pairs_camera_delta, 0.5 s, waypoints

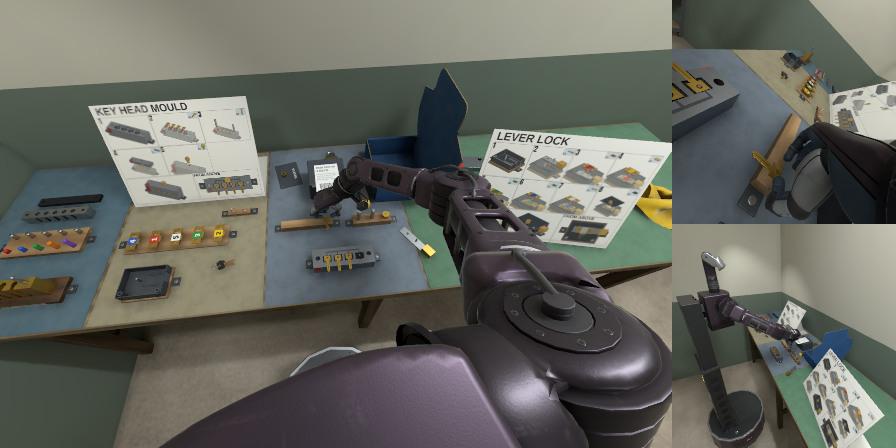R -30 -21 774, 0 53 85, -99 10 -6, 12, tips 14 21 90, 14 57 91, 6 36 62, -8 33 55, -18 33 50. Base. Head -21 58. Camera 677, 0 -53 -85

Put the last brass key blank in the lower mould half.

position x=+0 y=+7 z=+10 rotation rx=+0.0 ry=+0.2 rz=+0.4 grip=-1 thumb thumb_x=+0 thumb_y=+2 thumb_z=+0 index index_x=+0 index_y=-2 index_z=+0 middle middle_x=+0 middle_y=+0 middle_z=+0 ring ring_x=+0 ring_y=+0 ring_z=+0 little little_x=+0 little_y=+0 little_z=+0 | base forward=+0 left=+0 turn_left=+0.0 | head pan=+0.1 tilt=-0.1
